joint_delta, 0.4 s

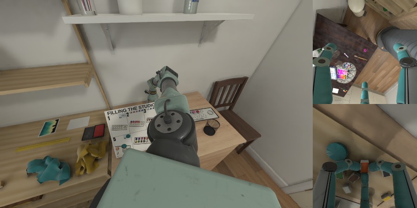R joints 72 79 -129 46 -61 58 -97, 262 -756 20, 1 0 -100, -84 -55 0, 19, tips 0 -19 132, 14 10 132, -14 8 131. L joints -11 141 10 101 -68 92 -103, 398 389 466, 0 0 -100, 0 -100 0, 142, tips 0 82 147, 71 -41 147, -71 -41 147. Torso joints 441. Base. Head -74 42. Camera 46 -82 684, 20 -71 -67, -96 -27 0

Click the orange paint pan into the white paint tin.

R501536590536378546536485t500505497i493493494m505497497 B500500500
